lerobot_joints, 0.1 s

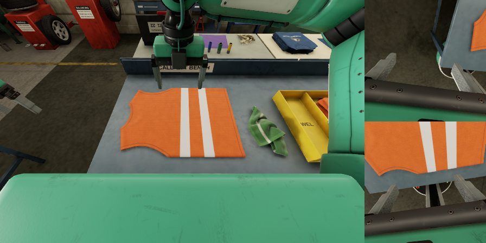R joints 111 19 -83 110 -66 96 -86, 424 10 1155, 0 0 -100, 0 -100 0, 110. L joints -42 83 62 110 95 -110 14, 395 570 1066, -2 -6 -100, -3 -100 6, 110. Torso joints 619. Base. Head 0 56. Camera 125 3 1398, 56 0 -83, 0 -100 0
{"right_j1.pos": 111.0, "right_j2.pos": 18.8, "right_j3.pos": -82.7, "right_j4.pos": 110.4, "right_j5.pos": -66.4, "right_j6.pos": 95.8, "right_j7.pos": -85.9, "right_grip.pos": 100, "left_j1.pos": -42.1, "left_j2.pos": 82.7, "left_j3.pos": 61.9, "left_j4.pos": 110.4, "left_j5.pos": 95.1, "left_j6.pos": -110.1, "left_j7.pos": 14.0, "left_grip.pos": 100, "t1.pos": 619.4, "forward.pos": 0.0, "left.pos": 0.0, "turn_left.pos": 0.0, "pan.pos": 0.1, "tilt.pos": 56.0}

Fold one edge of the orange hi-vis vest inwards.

{"right_j1.pos": 111.0, "right_j2.pos": 18.8, "right_j3.pos": -82.7, "right_j4.pos": 110.4, "right_j5.pos": -66.5, "right_j6.pos": 95.8, "right_j7.pos": -85.9, "right_grip.pos": 100, "left_j1.pos": -36.8, "left_j2.pos": 81.2, "left_j3.pos": 56.1, "left_j4.pos": 109.8, "left_j5.pos": 95.4, "left_j6.pos": -110.1, "left_j7.pos": 12.2, "left_grip.pos": 100, "t1.pos": 619.6, "forward.pos": 0.0, "left.pos": 0.0, "turn_left.pos": 0.0, "pan.pos": 0.0, "tilt.pos": 56.0}
